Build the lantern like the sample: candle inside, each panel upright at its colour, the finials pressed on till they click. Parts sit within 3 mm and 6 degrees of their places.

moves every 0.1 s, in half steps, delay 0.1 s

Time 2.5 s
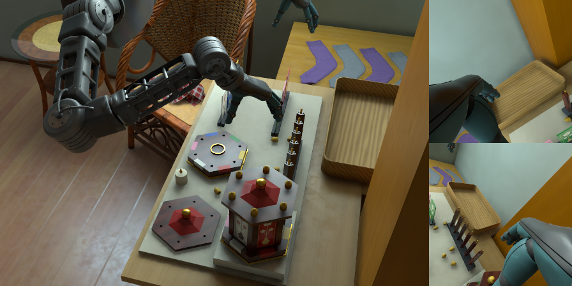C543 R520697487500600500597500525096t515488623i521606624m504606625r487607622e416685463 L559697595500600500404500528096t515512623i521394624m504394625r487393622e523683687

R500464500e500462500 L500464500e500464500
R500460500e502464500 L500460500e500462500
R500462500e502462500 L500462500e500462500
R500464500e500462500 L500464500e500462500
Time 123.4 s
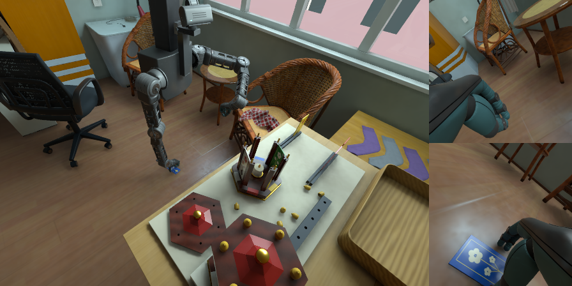C546 R433855507502600501555498583074t515500624i524589626m506588625r490541566e418719483 L532718534494600506567508426000t516459623i524449625m506451625r490458560e556652596

R501500506t500510501e468498503
R500498504t500511501m500505502e457498503
R500496504m500505501e469498500
R503496505e482498500
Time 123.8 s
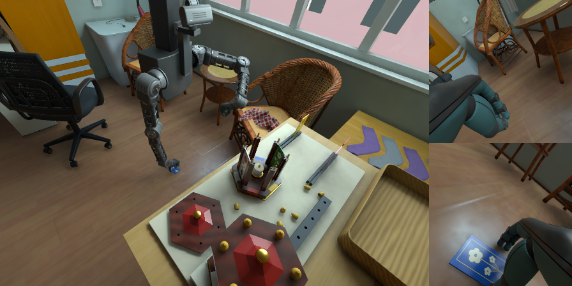C546 R433855507502600501555499584070t515504625i524590626m506589626r490541566e413719483 L532718534494600506567508426000t516459623i524449625m506451625r490458560e556652596

Rt500499500
Rt500495499m500498499
Rt500494499m500497499
hold
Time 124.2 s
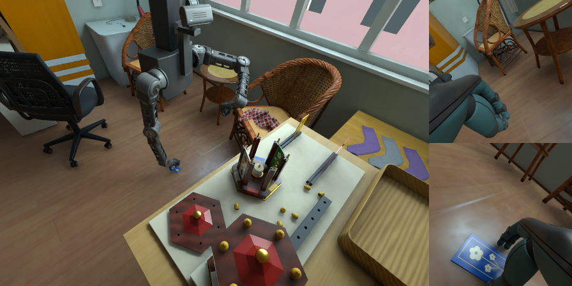C546 R433854508502600501555499583068t515508625i524590626m506592626r490541566e410718483 L532718535494600506567508426000t516459623i524449625m506451625r490458560e556652596

L500504500
R500502500e497502499
hold
hold
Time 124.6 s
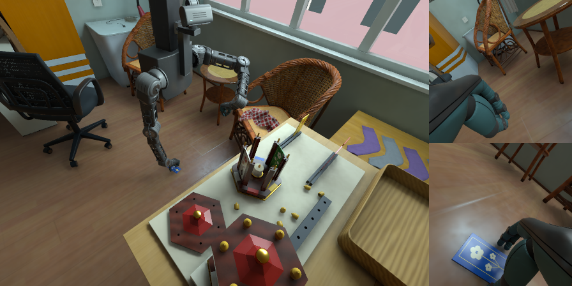C546 R433854508502600500555499583071t515504624i524590626m506590625r490541566e410718483 L532718535494600506567508426000t516459623i524449625m506451625r490458560e556652596

hold
hold
hold
R501500502t500503500i500502499m500499500
R501502502499500498500t500508501i499499500m500497500r500500499
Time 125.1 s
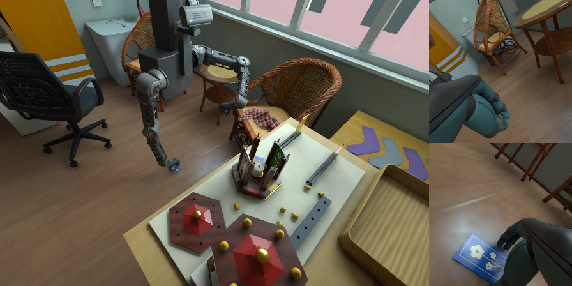C546 R433854507502600500555499583071t515504624i524590626m506590625r490541566e410718483 L532718535494600506567508426000t516459623i524449625m506451625r490458560e556652596

R501504502t500501500m500499500r500499500
R503504501t500498500i500498500
R504502500497498499500t500497500r500500501
R502502499t500497500
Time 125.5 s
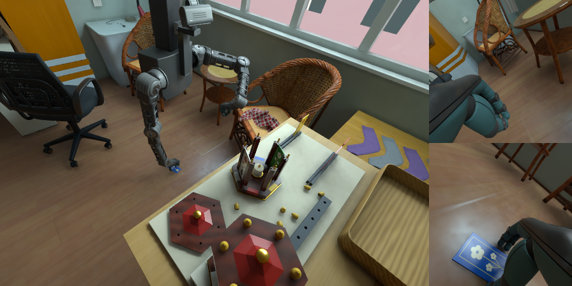C546 R433855508502600500555499583067t515507624i523589626m506588625r490540566e412719483 L532718535494600506567508426000t516459623i524449625m506451625r490458560e556652596

R502504499
Rt500499500
Rm500502501
R502504499m500503501
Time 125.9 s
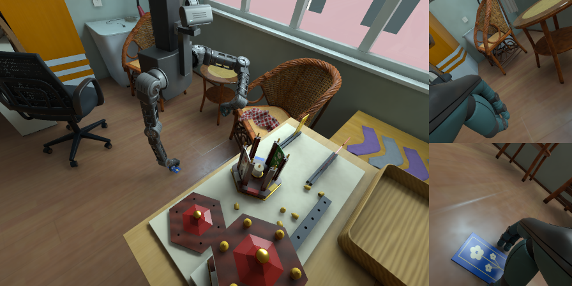C546 R434855508503600500554499584068t515504624i524588625m507587625r490540567e412719484 L532718534494600506567508426000t516459623i524449625m506451625r490458560e556652596

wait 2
Rt500501500m499504501
Ri500501500
Rm499505501
Rt500501501
